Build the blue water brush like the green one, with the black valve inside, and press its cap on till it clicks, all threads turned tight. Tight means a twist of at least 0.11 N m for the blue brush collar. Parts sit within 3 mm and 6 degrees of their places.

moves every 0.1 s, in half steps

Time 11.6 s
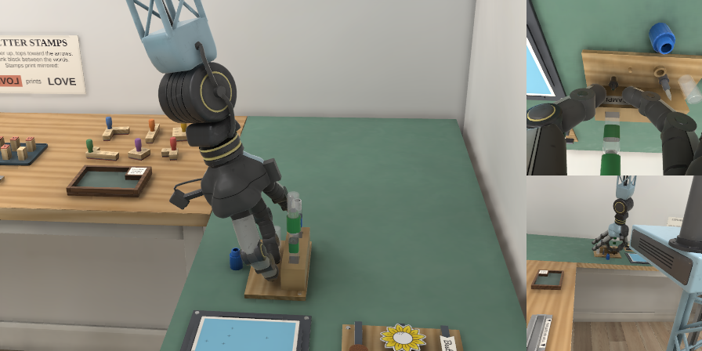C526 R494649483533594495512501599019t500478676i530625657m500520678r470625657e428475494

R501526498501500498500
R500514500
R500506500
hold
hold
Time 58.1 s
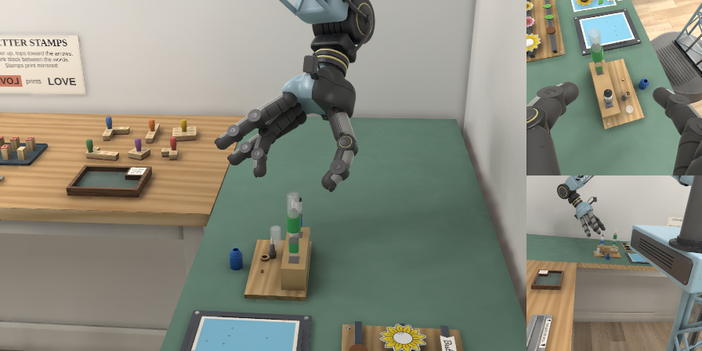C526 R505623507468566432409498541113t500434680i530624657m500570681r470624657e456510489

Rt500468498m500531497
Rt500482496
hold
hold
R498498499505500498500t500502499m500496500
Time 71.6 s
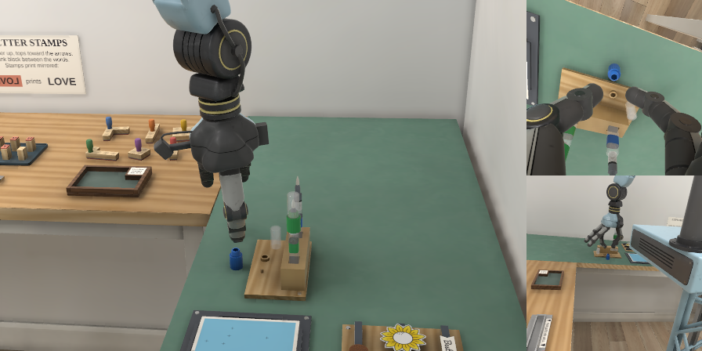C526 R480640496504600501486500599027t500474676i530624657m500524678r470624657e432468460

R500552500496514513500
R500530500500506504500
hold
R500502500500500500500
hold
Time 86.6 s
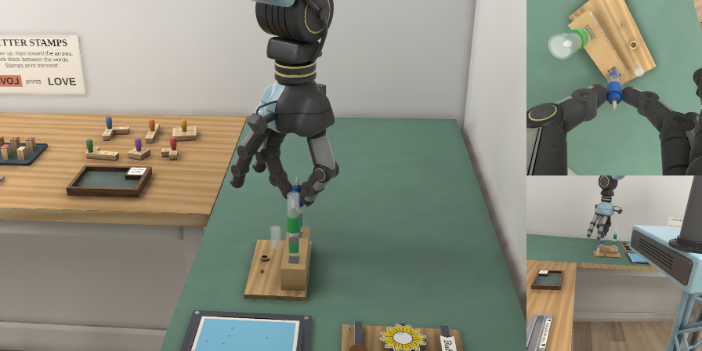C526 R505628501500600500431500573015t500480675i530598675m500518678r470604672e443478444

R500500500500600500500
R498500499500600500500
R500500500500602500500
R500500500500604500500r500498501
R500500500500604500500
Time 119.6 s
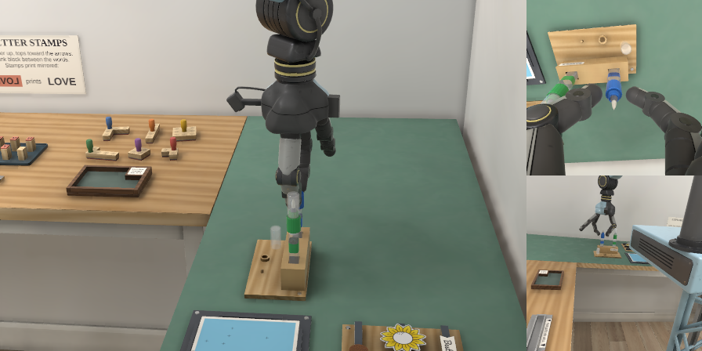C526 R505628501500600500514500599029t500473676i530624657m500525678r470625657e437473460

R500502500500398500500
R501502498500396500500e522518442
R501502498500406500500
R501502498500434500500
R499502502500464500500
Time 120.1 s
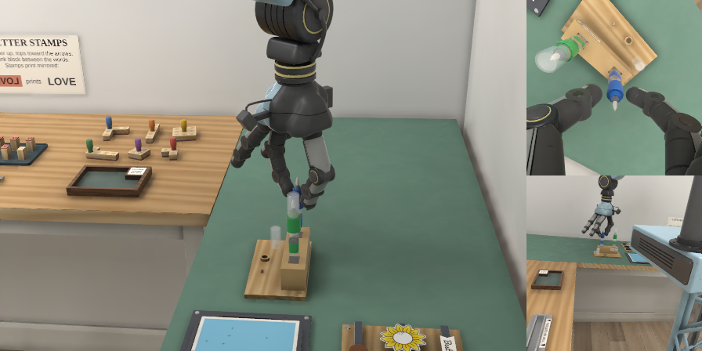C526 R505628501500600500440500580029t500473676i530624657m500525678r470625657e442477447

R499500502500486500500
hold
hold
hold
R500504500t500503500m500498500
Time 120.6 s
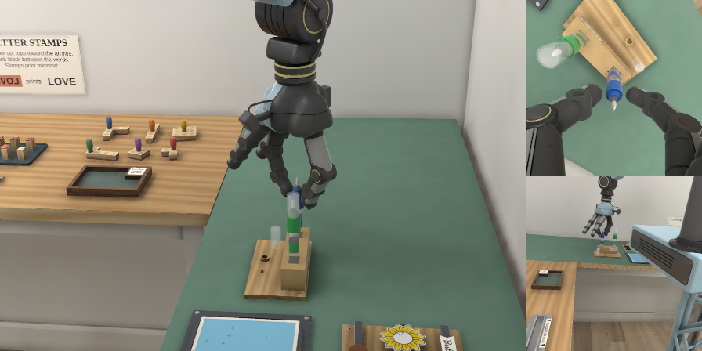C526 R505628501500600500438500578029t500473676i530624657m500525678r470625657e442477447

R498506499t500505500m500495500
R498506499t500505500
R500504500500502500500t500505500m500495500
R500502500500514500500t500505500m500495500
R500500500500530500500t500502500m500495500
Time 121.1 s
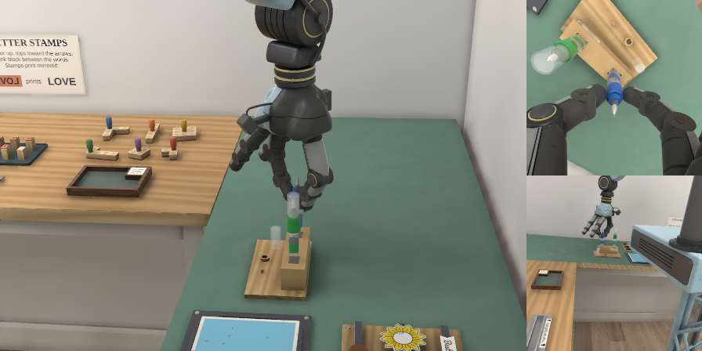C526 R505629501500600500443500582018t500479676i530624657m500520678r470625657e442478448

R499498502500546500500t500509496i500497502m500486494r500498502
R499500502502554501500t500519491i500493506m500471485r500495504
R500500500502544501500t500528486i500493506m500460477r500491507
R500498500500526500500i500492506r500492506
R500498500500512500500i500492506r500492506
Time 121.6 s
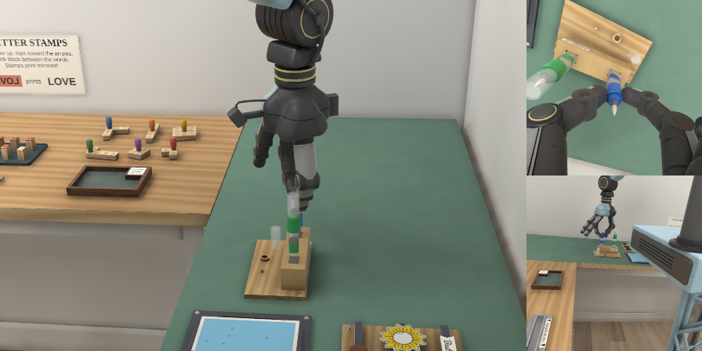C526 R505629501500600500475500597014t500480675i530616664m500517677r470616664e441476452

Ri500492506r500492505
Ri500492505r500492505
Ri500492505r500492505
Ri500492505r500492505
Ri500492505r500492505
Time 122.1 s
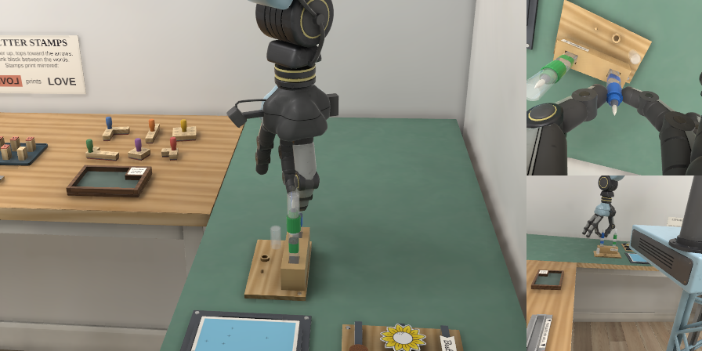C526 R505629501500600501476499597014t500480675i530604672m500517677r470604672e441476452

Ri500492504r500491504
R500496500
Rr500495502
Ri500497501
hold
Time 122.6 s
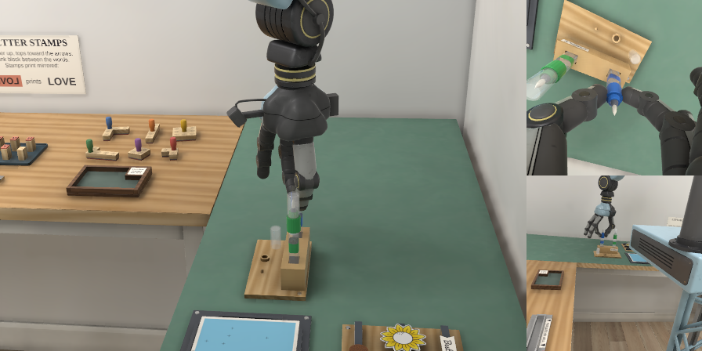C526 R505629501500600501476499597014t500480675i530596676m500517677r470595676e441476452

hold
R502496501498514499500
R503498499498528499500
R503498499500542500500
R501496498500550500500
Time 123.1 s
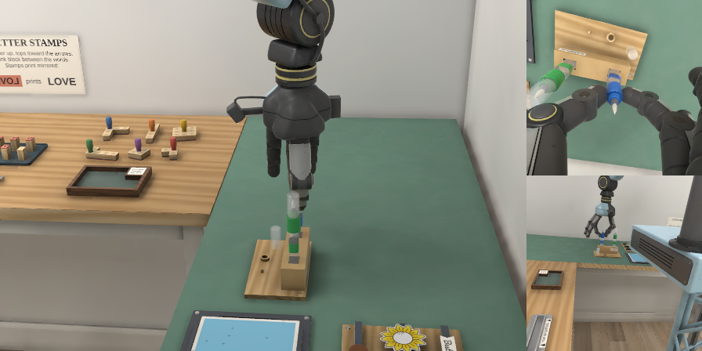C526 R505629501500600500498500600014t500481675i530595676m500517677r470595676e440475455

R500498500500554500500
R497498501500556500500
R498498499500556500500
R498498499500554500500
R498498499500540500500
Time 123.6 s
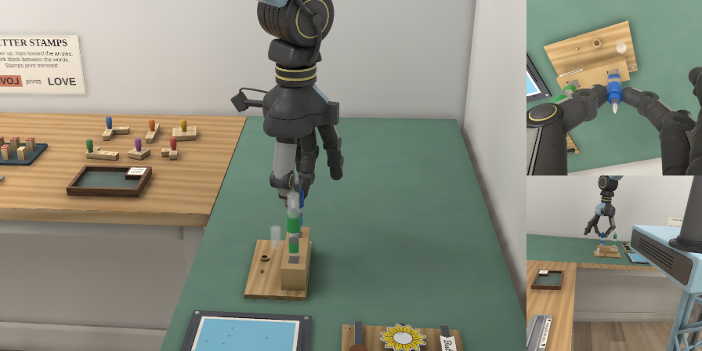C526 R505629501500600501545499589014t500481675i530595676m500518677r470595676e437474461

R500498500500526500500
hold
hold
hold
R497498501498516499500
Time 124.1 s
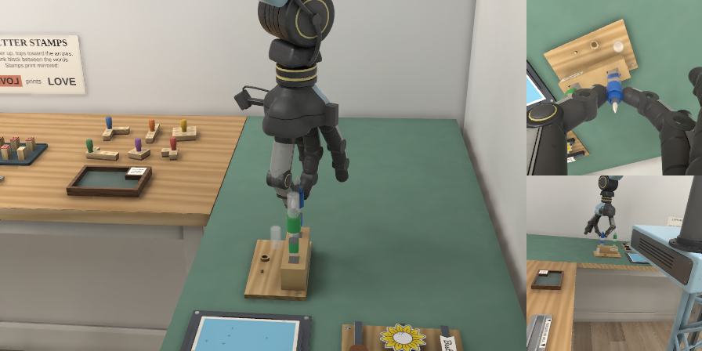C526 R505629501500600501552499585014t500481675i530595676m500518677r470595676e437473463

R497498501500530500500
R497498501499542502500
R496498503499550502500
R496498503500556500500
R496498503500556500500
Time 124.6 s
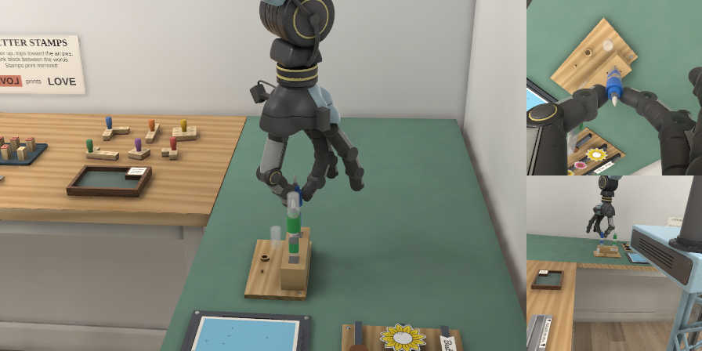C526 R505629500500600501583500556011t500481675i530595676m500515676r470595676e435473468

R496498503500556500500
R497498505500552500500
R496498507500540500500m500467481
R496498507500524500500
R498498508500510500500
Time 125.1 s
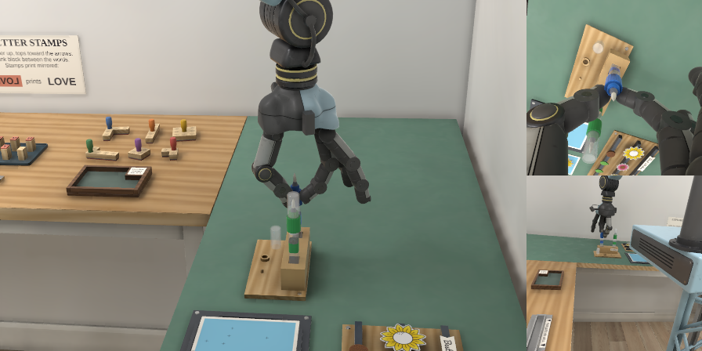C526 R505629499500600500597500524004t500484674i530595676m500511675r470595676e433472473

hold
Rt500524488m500468482
hold
Rt500519492m500476488
Rt500506498m500491497
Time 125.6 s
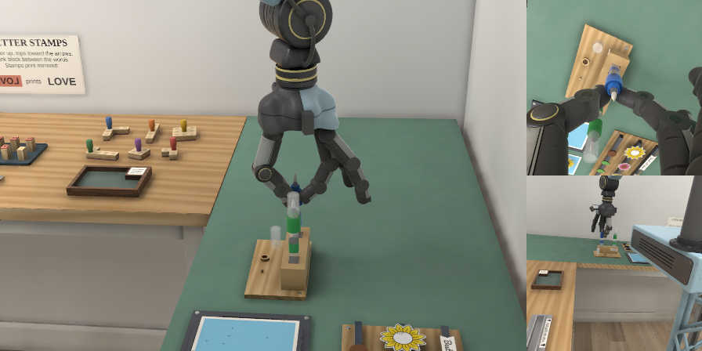C526 R505629499501600500597499523004t500484674i530595676m500511675r470595676e433472473

Rt500499500m500501500
hold
Rt500500499m500500499
Rm500500499
Rt500499499m500502499
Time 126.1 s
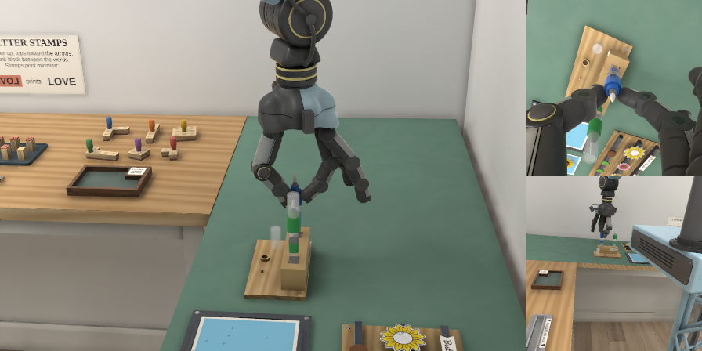C526 R505629500500600500597500524011t500480675i530595676m500514676r470595676e433472474

Rt500495500i500510495m500507501r500510495
Rt500493500i500519489m500510502r500517491
Rt500493500i500520488m500511502r500517490
Rt500495501i500518488m500507502r500516489
Rt500499501i500512491m500502501r500513490
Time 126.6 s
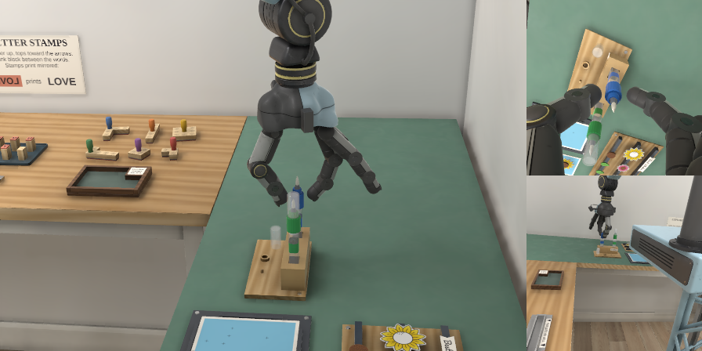C526 R505629501500600500597500524031t500472675i530618662m500526678r470616664e433472474

R499500497i500508494r500510493
Ri500505496r500506495
R500500500m500499500r500503497
hold
hold
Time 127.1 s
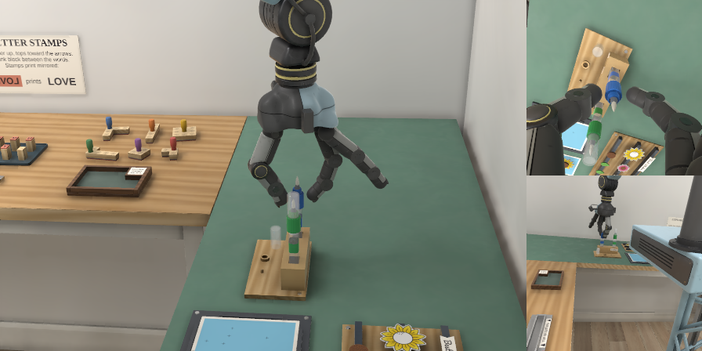C526 R505629501500600500597500524029t500473676i530625657m500525678r470624657e433472474

hold
hold
hold
R498502499
hold
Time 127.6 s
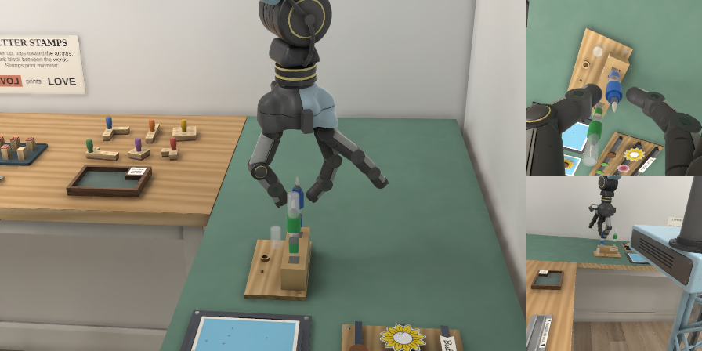C526 R505629501500600500597500524029t500473676i530625657m500525678r470624657e433472474

hold
hold
R502498501t500503500m500497500
Rt500505500m500495500
Rt500505500
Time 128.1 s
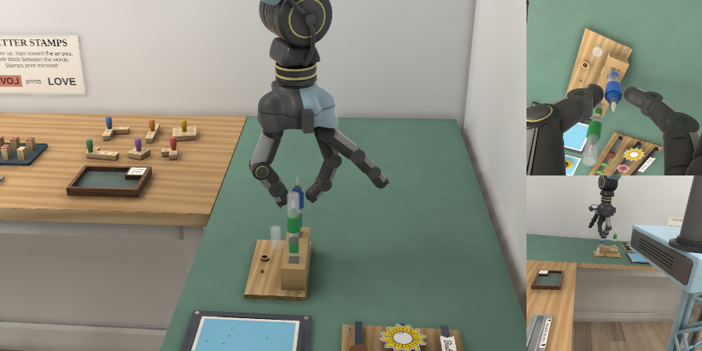C526 R505629501500600500597500524023t500476676i530625657m500522678r470624657e433472474

R500500500500502500500t500505500m500495500
R500500500500510500500t500505500m500495500
R500500500500518500500t500502500m500499500
R498500499500528500500t500509496i500498502m500485494r500499502
R498502499500532500500t500519491i500495505m500470485r500496504
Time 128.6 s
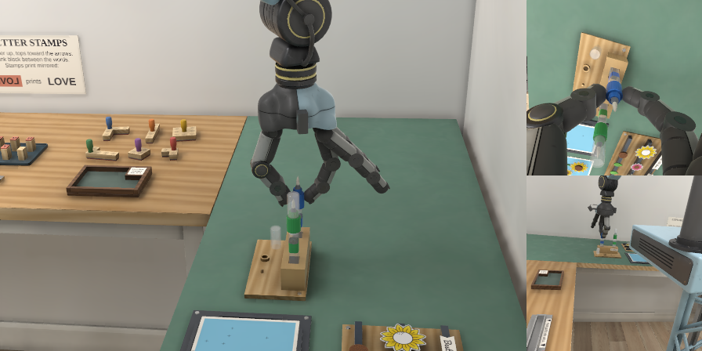C526 R505629501500600500600500508016t500479676i530624658m500518678r470624657e433472475

R500500500500526500500t500527487i500491507m500460477r500493506
R500500500500516500500i500491507r500493506
R500500500500508500500i500492506r500492506
R500498500i500492505r500492506
Ri500492505r500492506
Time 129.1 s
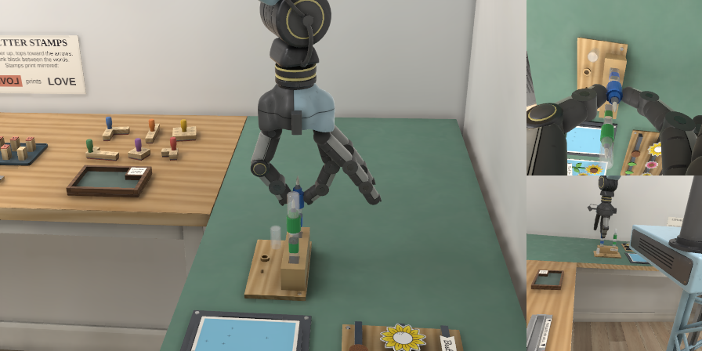C526 R505629501500600500600500498014t500480675i530610668m500517677r470613666e432472477

Ri500492505r500492505
Ri500492505r500492505
Ri500492505r500492505
R500500500500508500500i500493504r500492504
R500500500500520500500
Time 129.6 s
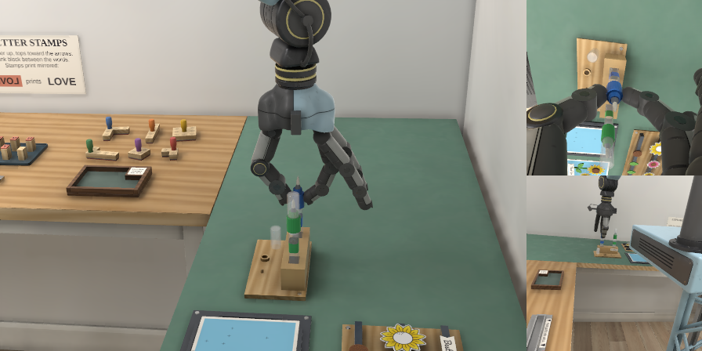C526 R505629501500600500600500494014t500480675i530599675m500517677r470600674e432472478

R502500501500526500500
R502500501502522501500r500496502
R500500500500514500500
R500500500500506500500
hold
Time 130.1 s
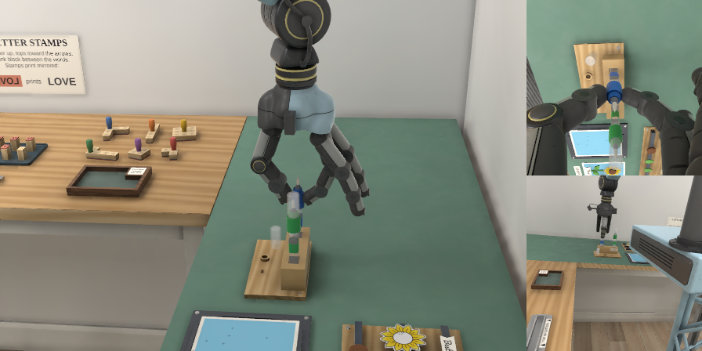C526 R505629501500600500598500481014t500480675i530598675m500517677r470596676e432472480

hold
Rt500525488i500499500m500464480r500499500
Rt500512495m500481492
Rt500499500i500501500m500499500r500501500
Ri500501500m500501500r500501500
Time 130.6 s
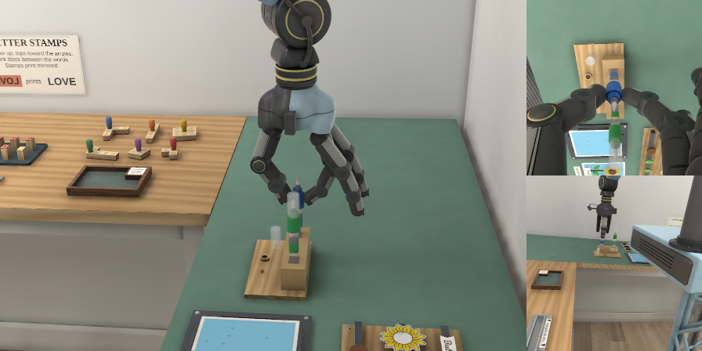C526 R505629501500600500598500481017t500478675i530598675m500518677r470596676e432472479

hold
R500500500t500500499
Rt500499500m500501500
Rt500498500m500502500
Rt500498500
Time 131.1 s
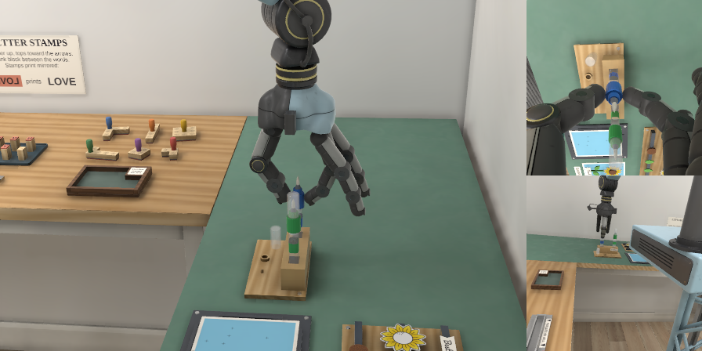C526 R505629501500600500598500480021t500477675i530598675m500520677r470596676e432472479

hold
Ri500509495m500501500r500509495
R501500507499494502500t500499500i500515491m500502500r500517490
R504500520497486501500i500519487r500518489
R506502529496466500500i500516488m500502501r500516489
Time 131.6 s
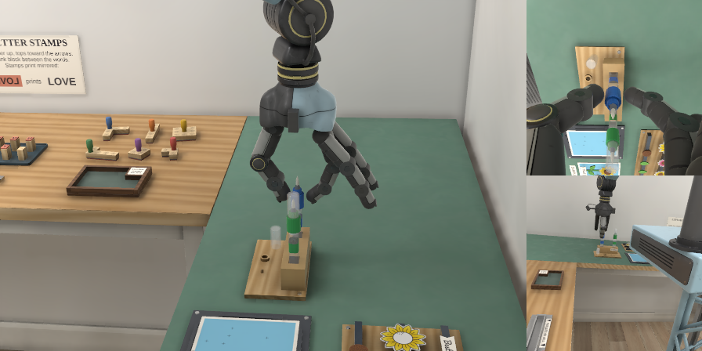C526 R506629504500600499599500488024t500475675i530614665m500523677r470612667e432473480

R502504532492440498500t500499501i500512491r500513490
R497510525490424497500i500507494r500510492
R488520516490418497500t500499500i500504497
R481526506491418496500i500502498
R479526501491418496500
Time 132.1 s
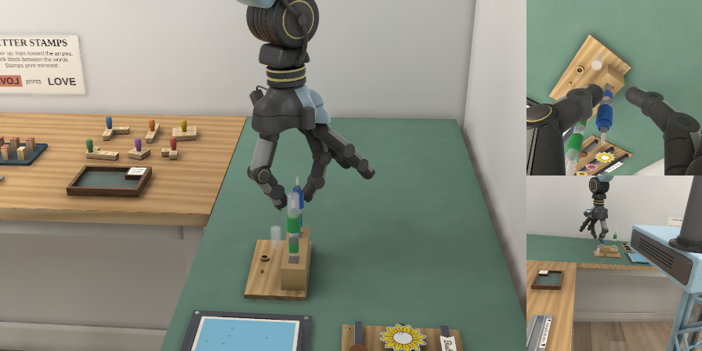C526 R503634508506600492583500556027t500474676i530624657m500524678r470624658e433475482

R478524500492416494500r500501499
R478526500494416490500
R479526498496420489500
R479524498495424491500
R481522497497440492500
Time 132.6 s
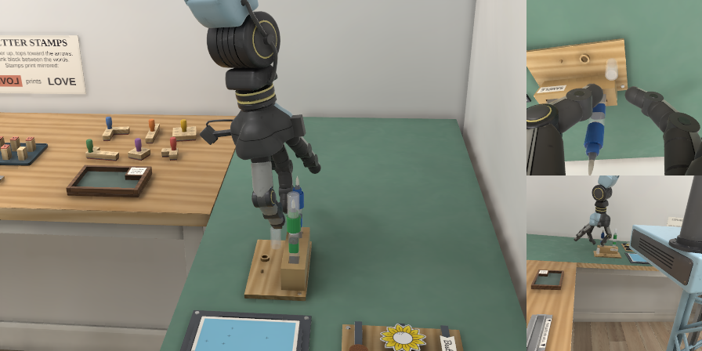C526 R498641508518598496522500597027t500474676i530624657m500524678r470625657e433474480

R483520498500464496500
R487514498501484498500
hold
hold
R500502500
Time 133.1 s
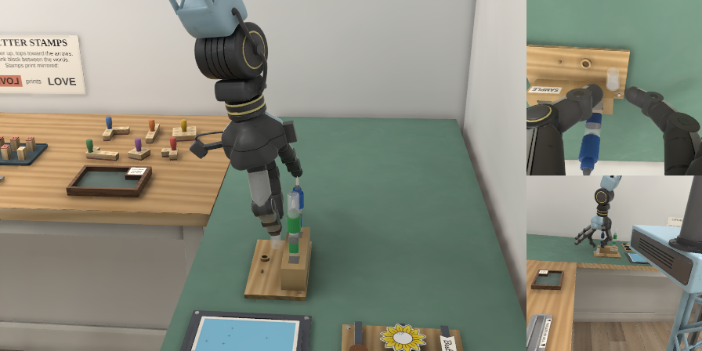C526 R496643508520598498511500599027t500474676i530624657m500524678r470625657e433474480

R501514498498502499500
R501528498496502498500
R500532500
R500526500
R498516499
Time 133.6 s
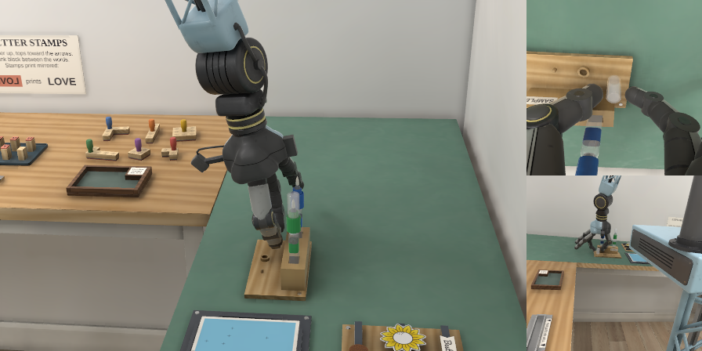C526 R496649508521598496512501599027t500474676i530624657m500524678r470625657e435478486

hold
hold
hold
hold
hold
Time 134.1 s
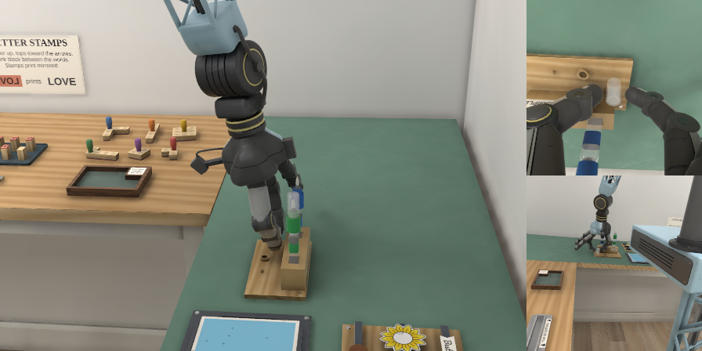C526 R496650508521598496512501599027t500474676i530624657m500524678r470625657e435478487

Rt500503500m500496500
Rt500504500m500494500
Rt500504500
Rt500504501m500494500
Rt500504501m500494500
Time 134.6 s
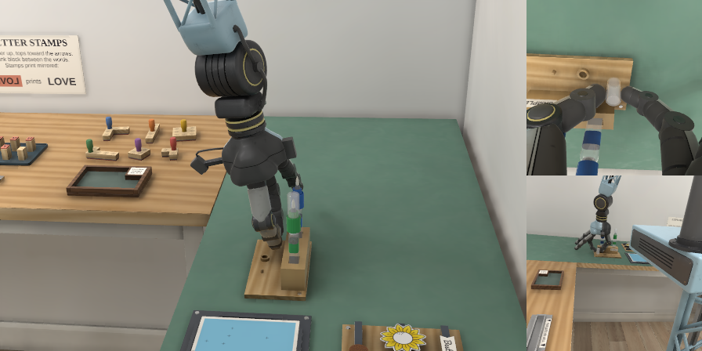C526 R496650508521598496512501599016t500478676i530624657m500517679r470625657e435478487

Rt500505500m500494500
Rt500502499i500499501m500496498r500499501
Rt500503498i500494505m500494497r500494505
R500490500i500493506r500493506
R500468500t500506498i500492506m500492497r500492506
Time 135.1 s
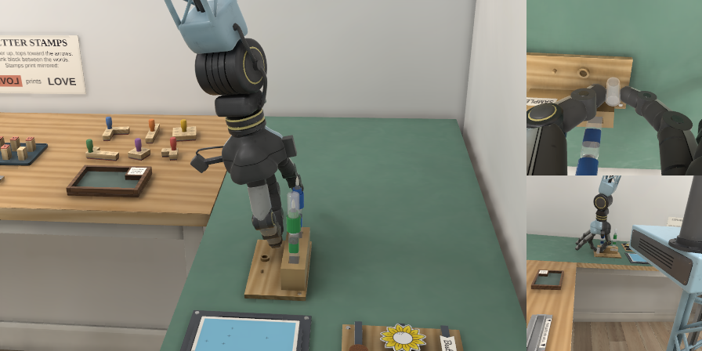C526 R496648508521598496512501599014t500479676i530619662m500516678r470619661e435478486

R501438498500494500500i500492506r500492506
R501412498502482501500i500492506r500492506
R504398491504472502500i500492505r500493505
R507396481504468502500i500493505r500493505e458442408
R513402473504468502500e452448425
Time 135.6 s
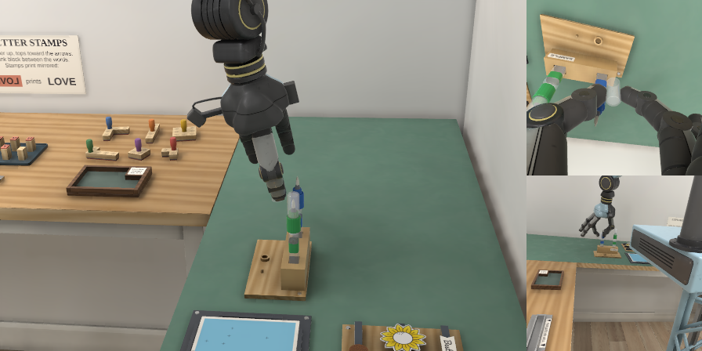C526 R497624505521598503492499600013t500480676i530608670m500516678r470608669e426464468

R519408471504468502500e456458436
R528430471504476502500e471474450
R537466480504488502500e498496472
R535494493e517510488
R521504499e515508496
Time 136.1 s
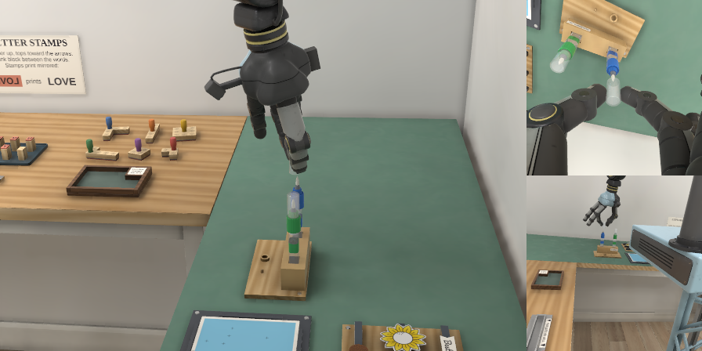C526 R505613501519598508477496597013t500480676i530606671m500516678r470606671e421459458

Re506504501
R500500500
hold
hold
hold
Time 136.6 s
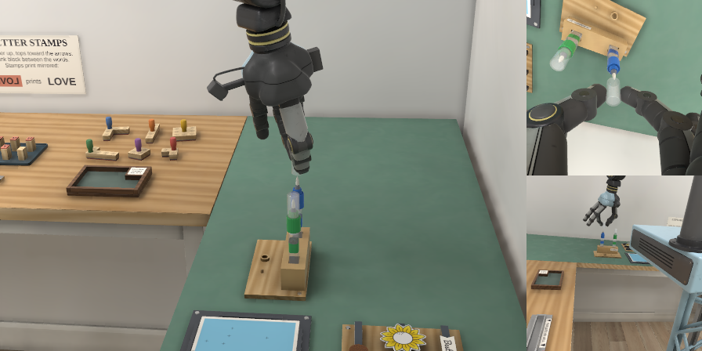C526 R505613501519598508478496597013t500480676i530606671m500516678r470606671e422460458

R499510502498500499500
R499522502496500498500
R499526502
R498522499499500497500
R497514501499500497500
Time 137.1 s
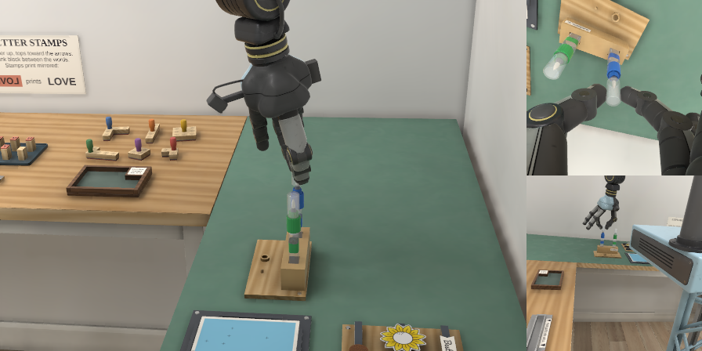C526 R505618501521598507478498597013t500480676i530606671m500516678r470606671e424462461

R499508502
hold
hold
hold
hold
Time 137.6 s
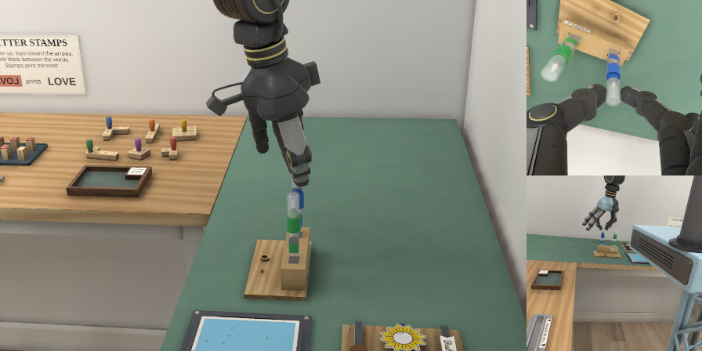C526 R505619501521598506478499597013t500480676i530606671m500516678r470606671e424462462

R498502499500508500500
R498506499500518500500
R498506504500532500500
R499506502500544500500
R499504502500548500500
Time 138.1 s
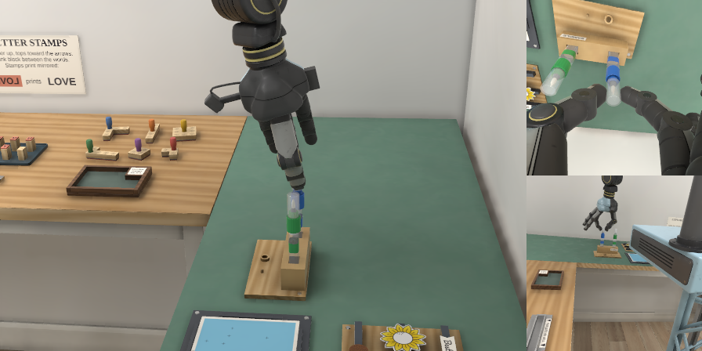C526 R504620501522598501504498600013t500480676i530606671m500516678r470606671e423462469

R499504502500548500500
R501506503500548500500
R501506503498544499500
R500504500498526499500
hold
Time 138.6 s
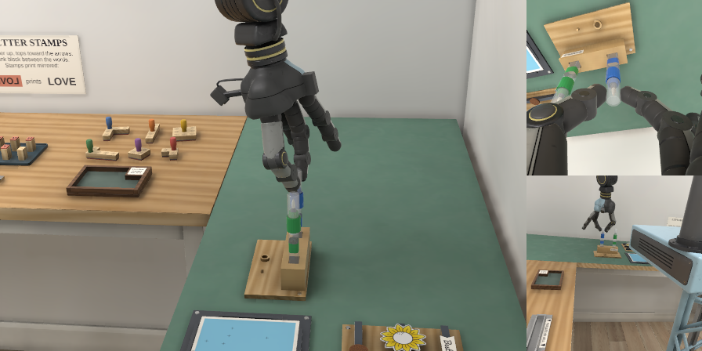C526 R504621501521598493538499593013t500480676i530606671m500516678r470606671e420464481

hold
R500498500500500500500
hold
R500500500
hold
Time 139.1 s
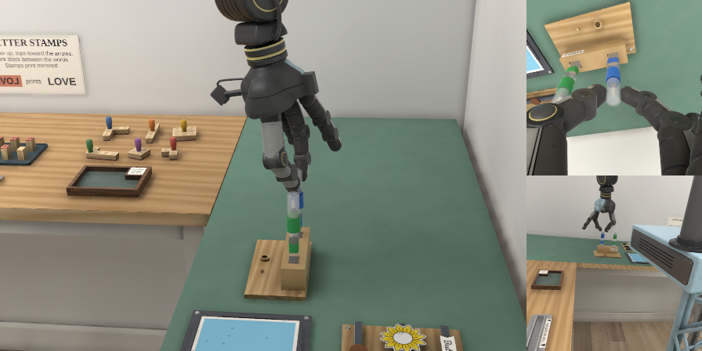C526 R504621501521598493538499593013t500480676i530606671m500516678r470606671e420464481

hold
Rt500504499m500494498
Rt500501500m500498500
Rt500499500m500501500
hold
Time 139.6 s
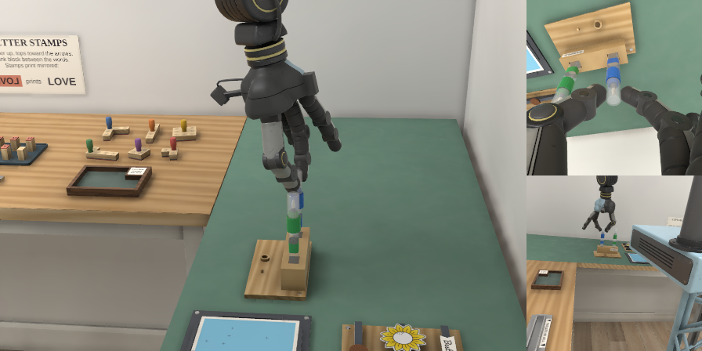C526 R504621501521598493538499593016t500479676i530606671m500517679r470606671e420464481

Rt500499500
Rt500499500m500501500
Rt500497500m500503500
Rt500496500m500504500
Rt500497500i500505497m500504500r500505497
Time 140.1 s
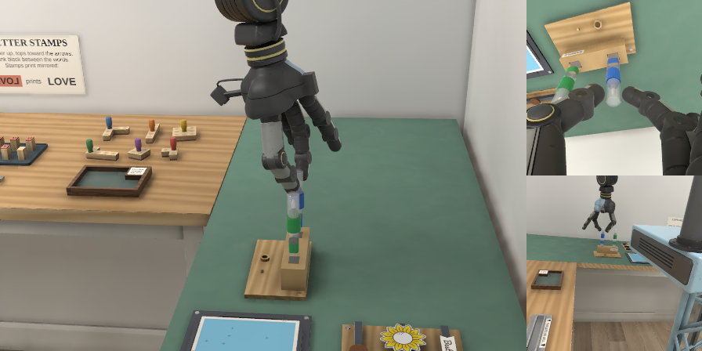C526 R504621501521598493538499593022t500475676i530606671m500521679r470606671e420464481

Rt500499500i500512492r500511492
R500498500501500503500t500501500i500513491r500513490
R503486499503500513500i500510492m500500499r500512491e511502477
R506474496506500523500i500506495r500508493e524504456
R506472496508500529500i500505496r500505496
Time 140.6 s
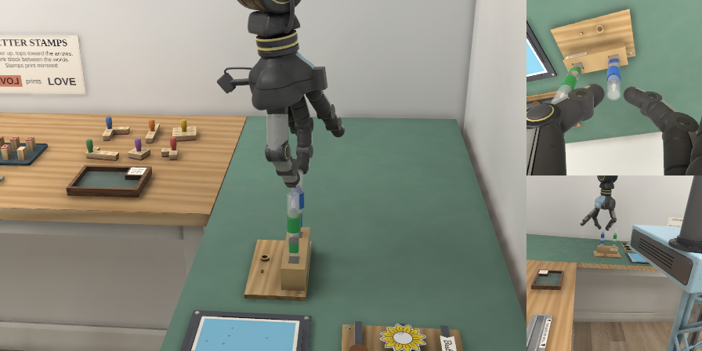C526 R505618501510599496538500593023t500476676i530620662m500522678r470622659e423464477

R504476497507500526500i500505496
R503484499505500516500i500504496r500504496
R502490501r500503497
R500496500501500503500
Rr500504497
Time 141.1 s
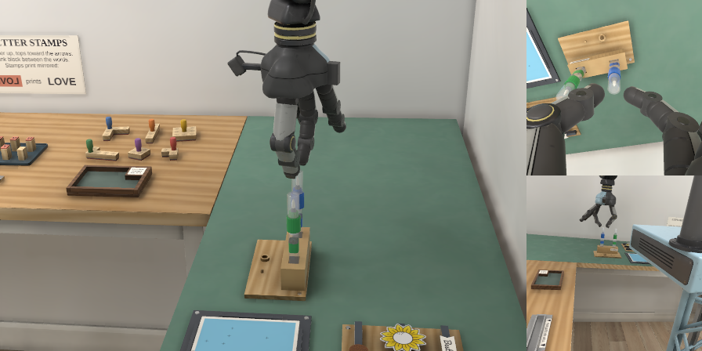C526 R505615501500600499537501593023t500476676i530624657m500522678r470622659e427465471

hold
Rr500502498
Rt500503499m500499500
Rt500506499m500496500
Rt500506500
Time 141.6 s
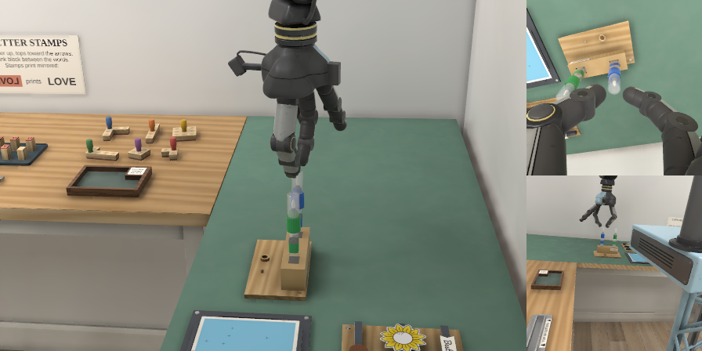C526 R505615501500600499537501593018t500479676i530624657m500520678r470625657e427466471

Rm500496500
Rt500504500m500496500
Rm500496500
Rt500503499i500500501m500496499r500499501
Rt500510496i500495505m500487494r500494505
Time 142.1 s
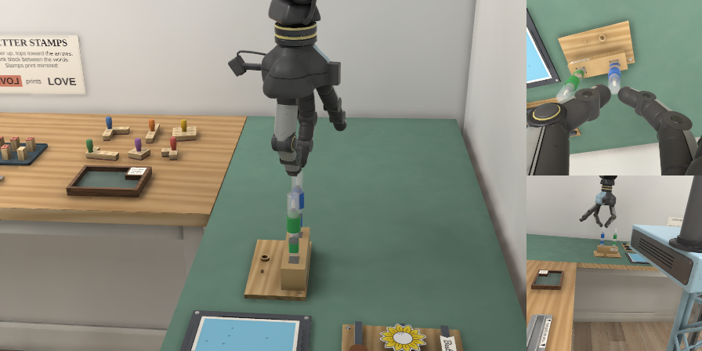C526 R505615501500600499537501593007t500484675i530625657m500514677r470624657e427466471

Rt500501500i500499500m500499500r500500499
R500506500502500501500t500504499i500499501m500495499r500499501
R500512500t500497502i500503497m500505503r500504497
R502514501503500499500i500505496m500503502
R500518500m500505503r500501499
